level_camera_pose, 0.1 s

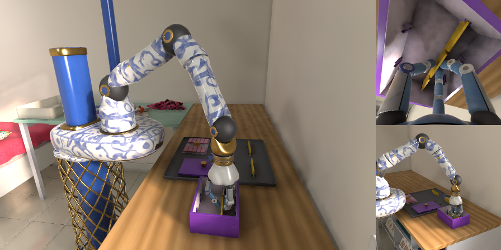R 95 474 606, 1 100 0, 98 -1 -21, 9, tips 0 -15 146, 9 7 145, -9 7 146. Base. Camera 509, -1 32 95, 100 4 0
R524618402501600500598499479009t500500500i500500500m500500500 B500500500

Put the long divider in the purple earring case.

R524618402501600500598499479020t500497501i505501501m492503501
